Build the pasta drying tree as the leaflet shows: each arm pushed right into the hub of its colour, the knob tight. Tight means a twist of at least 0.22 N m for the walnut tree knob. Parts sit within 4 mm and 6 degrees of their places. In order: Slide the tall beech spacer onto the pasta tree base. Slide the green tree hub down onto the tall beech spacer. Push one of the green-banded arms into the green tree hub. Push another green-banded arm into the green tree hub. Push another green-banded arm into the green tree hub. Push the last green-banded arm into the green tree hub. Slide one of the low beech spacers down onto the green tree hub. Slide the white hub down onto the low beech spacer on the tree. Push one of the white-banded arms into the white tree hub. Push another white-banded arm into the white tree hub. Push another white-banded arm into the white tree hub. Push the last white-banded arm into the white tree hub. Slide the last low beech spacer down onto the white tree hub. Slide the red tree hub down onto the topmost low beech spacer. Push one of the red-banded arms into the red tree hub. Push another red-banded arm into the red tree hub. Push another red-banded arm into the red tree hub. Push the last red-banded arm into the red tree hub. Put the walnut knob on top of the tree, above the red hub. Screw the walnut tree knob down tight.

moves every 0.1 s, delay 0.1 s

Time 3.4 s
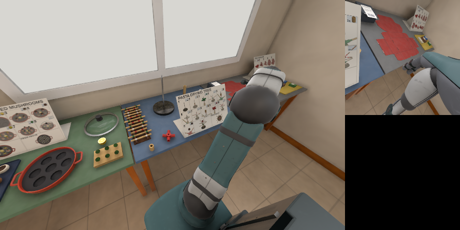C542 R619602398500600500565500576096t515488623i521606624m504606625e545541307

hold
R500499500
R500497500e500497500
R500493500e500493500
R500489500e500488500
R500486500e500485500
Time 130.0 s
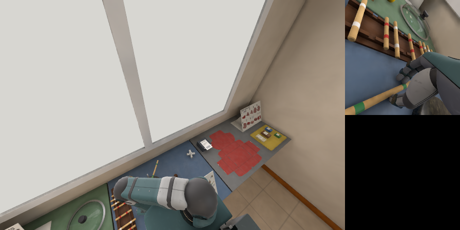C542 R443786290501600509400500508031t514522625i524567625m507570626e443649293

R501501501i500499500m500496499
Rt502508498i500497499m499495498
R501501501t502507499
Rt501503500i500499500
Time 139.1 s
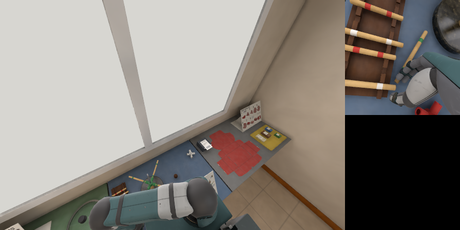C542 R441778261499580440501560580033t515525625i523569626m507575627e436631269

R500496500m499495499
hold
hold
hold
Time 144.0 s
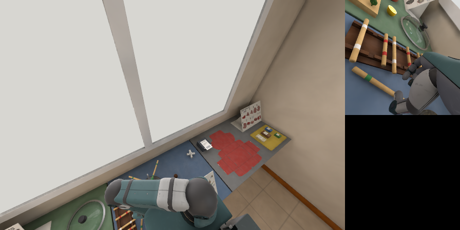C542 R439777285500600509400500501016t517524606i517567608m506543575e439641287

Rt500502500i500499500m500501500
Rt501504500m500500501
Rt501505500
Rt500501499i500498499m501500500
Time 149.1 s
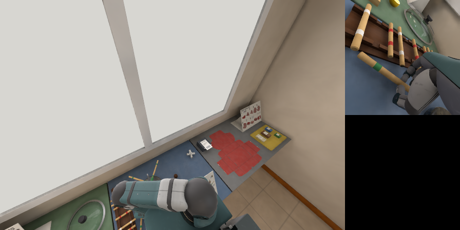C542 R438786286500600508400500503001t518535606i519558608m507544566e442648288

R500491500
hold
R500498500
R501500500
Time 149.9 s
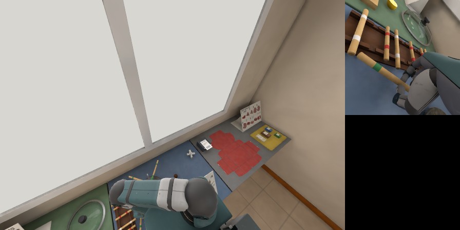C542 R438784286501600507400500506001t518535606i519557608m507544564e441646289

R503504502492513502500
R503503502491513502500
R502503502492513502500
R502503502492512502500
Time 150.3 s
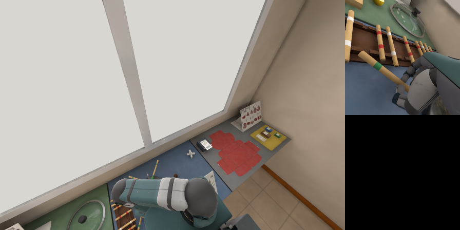C542 R439785286499600496402499522001t518535606i518557608m507544564e442648290

R502504502493511501500
R502505502494509501500
R502506502495508501500
R503506502495508502500
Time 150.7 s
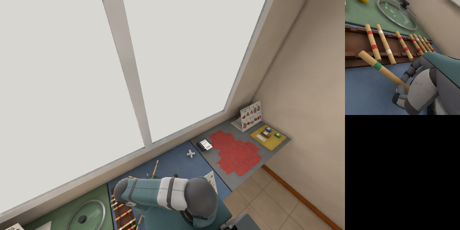C542 R440787287495599486407500537001t518535606i518557608m507544564e443651292

R504506502494509503500
R505505502493511504500
R505505502493511504500
R504505501494510504500
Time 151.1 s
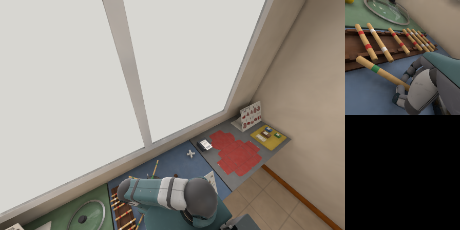C542 R441789287488597479414500550001t518535606i518557608m507544564e446656293

R502503501496506502500
hold
hold
hold
R499493499501498499500
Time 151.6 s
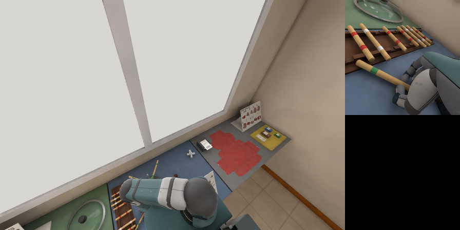C542 R442790287485596476416501555001t518534606i518557608m507544564e447657293

R497485498503494495500
R493477496505488488500
R490473494507482482500
R491473495510475483500
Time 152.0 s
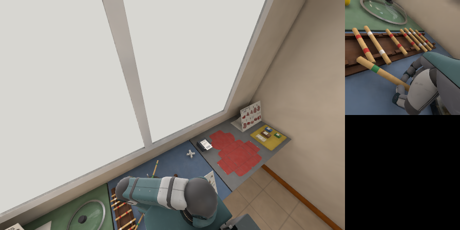C542 R441785287494598479412505548001t518534606i518557608m507544564e443649293

R495477497514468486500
R498481498515464489500
R499485499515464491500
R500487499515463493500
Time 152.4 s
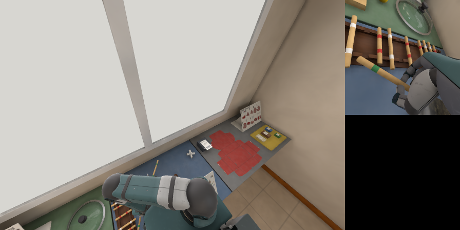C542 R439774286521598504402521505001t518534606i518557608m507544564e437630289

R501488499514463494500
R501488499514463494500
R502489500513462494500
R503490500513462494500
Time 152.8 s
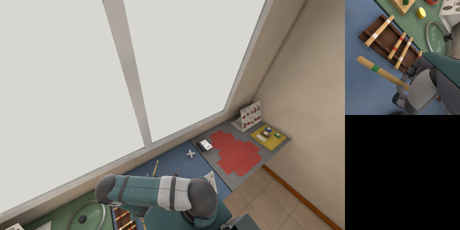C542 R439769288518592535414532460001t518534606i518557608m507544564e435624285

R503490500512462494500
R503489500512462495500
R504489501512462495500
R504489502511462495500
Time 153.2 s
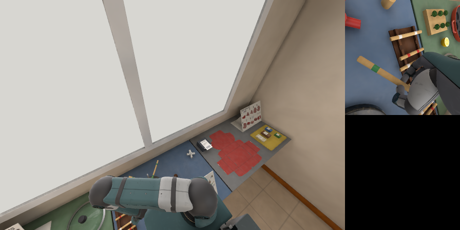C542 R440764288499583556449548429001t518534606i518557608m507544564e435619282

R504489503511461494500
R504488504511461495500
R505488505510461495500
R504487505509461495500
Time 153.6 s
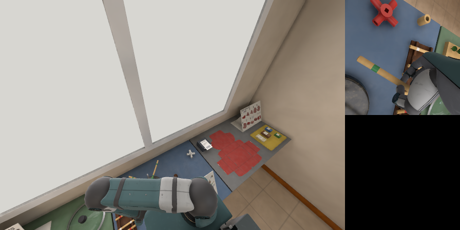C542 R441760289472575560496562422001t518534606i518557608m507544564e435614281

R504487506509461494500
R503487507508461494500
R503487508507461495500
R503487508506464495500
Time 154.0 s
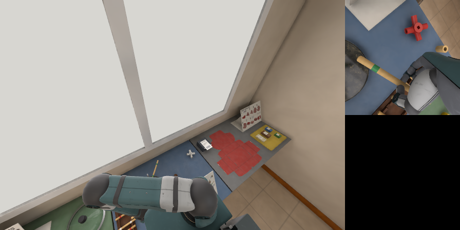C542 R441755291450571549536569437001t518534606i518557608m507544564e435611282

R503490508505469496500t499503499i501496497
R503497511503482497500
R503504514
R502505510
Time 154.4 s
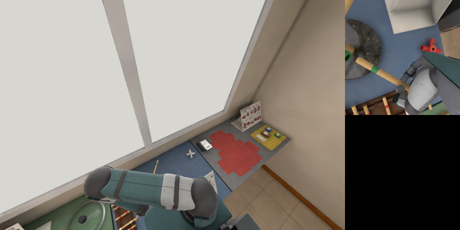C542 R442751293437572530562569463001t517534606i519557607m507544564e436607287

hold
R501500501
hold
hold
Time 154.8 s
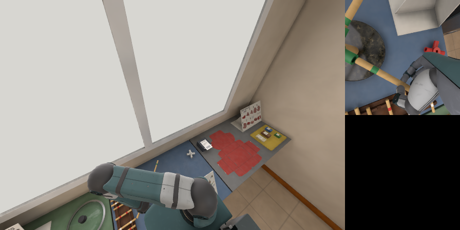C542 R442752296437572530562569463001t517534606i519557607m507544564e436608290

hold
R500501500501500506500
R500502500502500512500
R500503500503500517500
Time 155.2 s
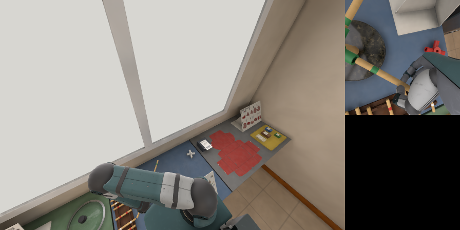C542 R442752296434568531558573464001t517534606i519557607m507544564e436611290

R500503500503500519500
R501502500502500517500
R500501499502500513500
R500501500
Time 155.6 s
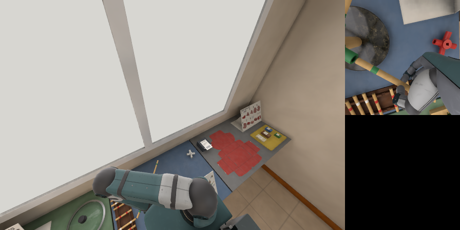C542 R442753296420550533540586467001t517534606i519557607m507544564e436621290

R500501500501500503500
R500500500
hold
R501499500500500500500
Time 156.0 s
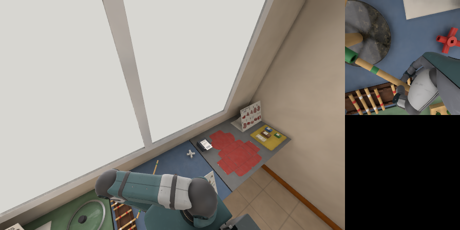C542 R441753296418546533536587467001t517534606i519557607m507544564e436622290

R501498501
R502497502500501500500
R501498503t501504499i501497499
R500500503500501500500
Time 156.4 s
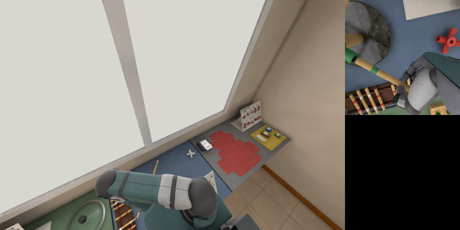C542 R442752296418546534536587467001t517534606i519557607m507544564e436622291

R500501504500501500500
R500500505500502500500
R500500504
hold
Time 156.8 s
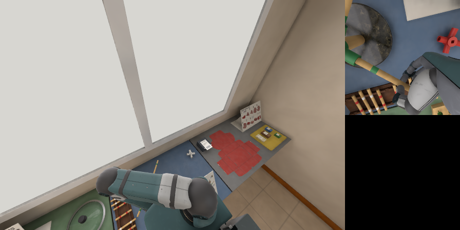C542 R442752298419546535535587466001t518535607i519557607m507544564e436622293

hold
hold
R502502505502499500500
R504504510503498501500
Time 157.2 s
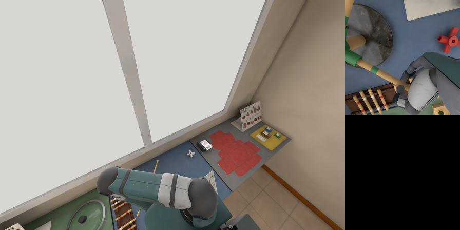C542 R442752298419546535535588467001t518535607i519557607m507544564e437622294

R503504513503500501500
R502503513502502500500t500503499i500498499
R501502509501502500500t500501500i500499500
R501501504t500499500i500501500
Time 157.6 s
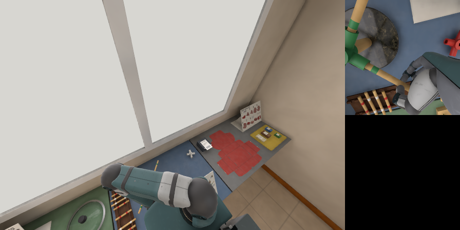C542 R443754303418544537534589470001t517534607i519557607m507544564e438624299

Rt501497500i500503500
Rt501495500i500505500
Rt500489500i499512500m500499504
Rt499491500i498510500m500499507
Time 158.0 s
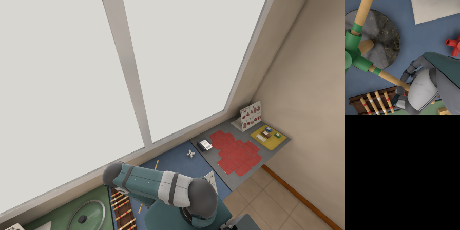C542 R443754304418544538534589470008t518530607i519561607m507544565e438624299

R500500500t499496499i498506500m500499507
Rm500500505
Rm500500503
Rt500501500
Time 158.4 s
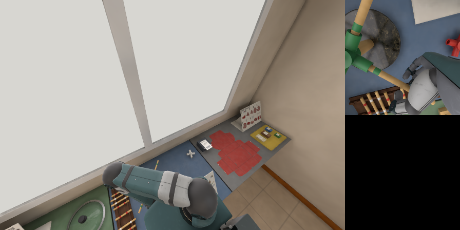C542 R443754304418544538534589470018t517524606i517569607m507543573e438624299

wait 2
R500499500t501505500i501495500m500500501
hold
Ri500495500
Rt500502500i500496500
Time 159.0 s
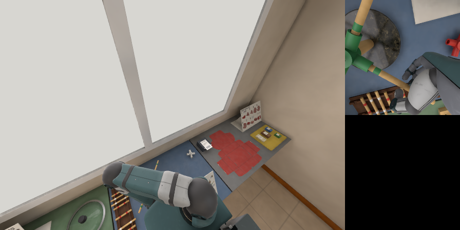C542 R443754304418544538534589470012t517528606i518566607m507543574e438624299

Ri500496500
Rt500502500i501495500
Rt500503500i500495500
Rt500504500i500495500
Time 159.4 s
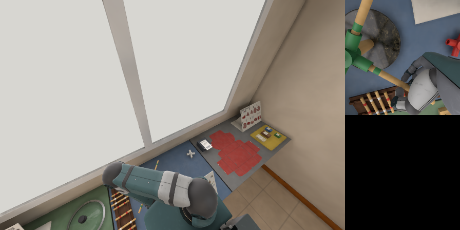C542 R443754304418544538534589470006t517531607i518560608m507543574e438624299

Rt500504500i500495500
R500500501t500501500i500498500
R501500502500501500500t500500499i500499499m500500499
R501500503t501503497i501497497m500500497
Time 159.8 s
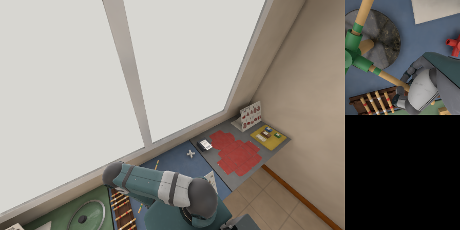C542 R443754304419544538534589470003t517532607i518557608m507543574e438624299

R501500504500501500500t501505497i501495497
R501500504500501500500m500500497
R501500502500501500500t501504499i501494498m500500497
R500500501t501503499i501496498
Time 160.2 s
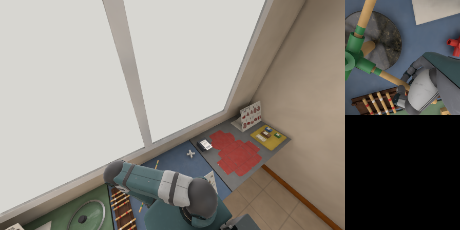C542 R443754305419544539534589469000t517534605i519556607m507543570e439624301

Rt500501499i500499499m500500501
Rt501499500i500501500
Rt501496500i500503500m500500502
Rt500494500i499505499
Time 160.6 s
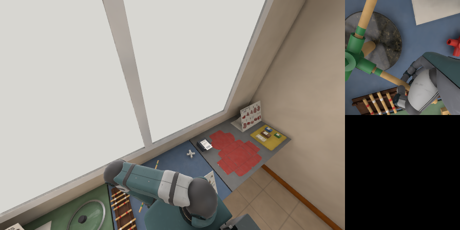C542 R443754305419544539533589469003t517533606i519558608m507543571e438624301

Rt499490501i498513500m500500502
Rt500493501i499510500
Rm500500502
Ri500501500
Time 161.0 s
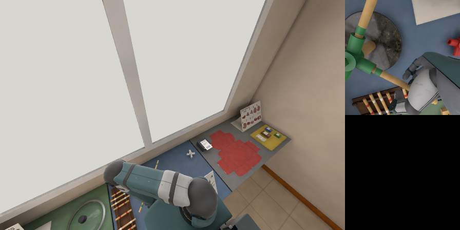C542 R443754305419544539533589469017t517524606i517569607m507543573e438624301

hold
hold
R498499493498498493500
R496498486495496485500
R494497481495495481500
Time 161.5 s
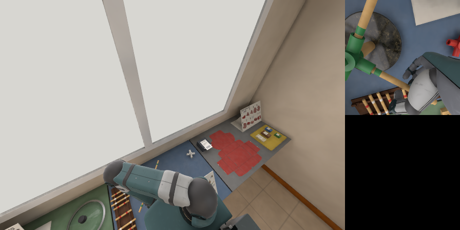C542 R443754303421550537540586468018t517524606i517570607m507543574e437619298

R494497480495495480500
R494496479496495479500
R493497479497494480500
R495501481498495485500
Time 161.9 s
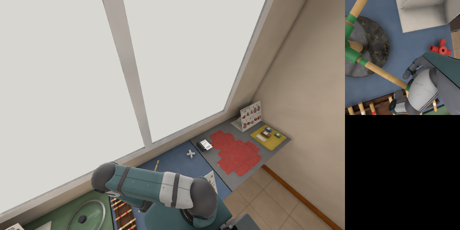C542 R441753295436572528564569467018t517524606i517570607m507543574e436608289

R497505485499496491500
R499506489500496495500
R501506493500497497500
R504504495500498499500
